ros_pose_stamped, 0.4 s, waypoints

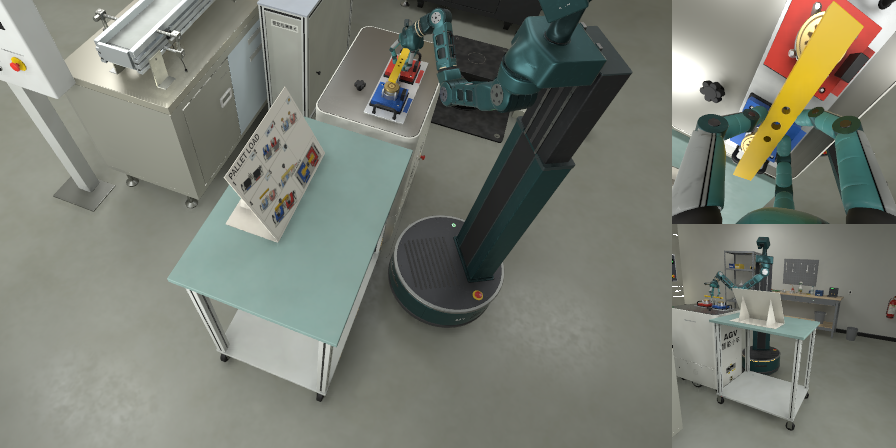R 236 -523 981, 12 -6 -99, -87 48 -13, 34, tips 0 -31 153, 20 11 150, -20 11 150. Base. Camera 781 945 2128, -12 -54 -83, -99 15 5
pose: {position: {x: 0.2363, y: -0.5229, z: 0.9812}, orientation: {x: -0.505, y: 0.861, z: -0.054, w: 0.036}}
gripper: {position: 0.0342}
thumb: {thumb_x: 0.0000, thumb_y: -0.0306, thumb_z: 0.1527}
index: {index_x: 0.0196, index_y: 0.0113, index_z: 0.1504}
middle: {middle_x: -0.0199, middle_y: 0.0115, middle_z: 0.1504}
base: {forward: 0.0000, left: 0.0000, turn_left: 0.000}

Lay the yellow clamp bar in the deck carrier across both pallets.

pose: {position: {x: 0.2361, y: -0.5231, z: 0.9722}, orientation: {x: -0.505, y: 0.861, z: -0.055, w: 0.036}}
gripper: {position: 0.0195}
thumb: {thumb_x: 0.0000, thumb_y: -0.0203, thumb_z: 0.1494}
index: {index_x: 0.0137, index_y: 0.0081, index_z: 0.1481}
middle: {middle_x: -0.0148, middle_y: 0.0083, middle_z: 0.1483}
